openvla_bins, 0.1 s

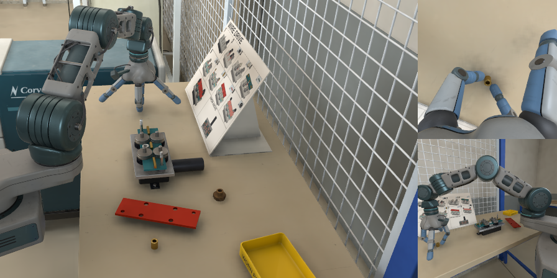R -227 -117 1532, -5 84 54, -4 -54 84, 23, tips 0 -21 158, 124 0 138, 0 21 157, -124 0 139. Base. Camera 773, 6 -84 -54

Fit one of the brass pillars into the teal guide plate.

128 128 128 128 128 128 22 128 130 128 128 128 128 128 126 128 128 128 128 128 128 128
